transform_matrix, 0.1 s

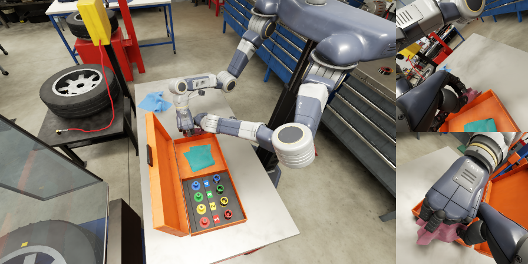R 506 31 113, -4 -15 -99, 0 99 -15, 1, tips 16 41 123, 24 56 124, 6 57 124, -11 43 56, -22 42 51. L 431 30 113, 4 -15 -99, 0 99 -15, 2, tips 17 -41 123, 23 -59 125, 6 -57 124, -10 -43 56, -22 -41 51. Base. Camera 607 607 817, -15 -62 -77, -97 25 -1
right matrix: -0.999 0.000 -0.043 0.506 0.006 0.989 -0.147 0.031 0.042 -0.147 -0.988 0.113; gripper: 0.001; thumb: 0.016 0.041 0.123; index: 0.024 0.056 0.124; middle: 0.006 0.057 0.124; ring: -0.011 0.043 0.056; little: -0.022 0.042 0.051
left matrix: -0.999 -0.004 0.043 0.431 -0.010 0.989 -0.150 0.030 -0.042 -0.150 -0.988 0.113; gripper: 0.002; thumb: 0.017 -0.041 0.123; index: 0.023 -0.059 0.125; middle: 0.006 -0.057 0.124; ring: -0.010 -0.043 0.056; little: -0.022 -0.041 0.051
base: 0.000 0.000 0.000

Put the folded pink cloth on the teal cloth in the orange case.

right matrix: -0.999 0.000 -0.043 0.507 0.008 0.983 -0.186 0.053 0.042 -0.186 -0.982 0.109; gripper: 0.000; thumb: 0.018 0.061 0.114; index: 0.022 0.047 0.121; middle: 0.006 0.048 0.119; little: -0.021 0.041 0.052
left matrix: -0.999 -0.003 0.044 0.430 -0.011 0.983 -0.182 0.052 -0.043 -0.183 -0.982 0.109; gripper: 0.000; thumb: 0.018 -0.060 0.114; index: 0.022 -0.048 0.121; middle: 0.005 -0.047 0.119; little: -0.021 -0.041 0.051
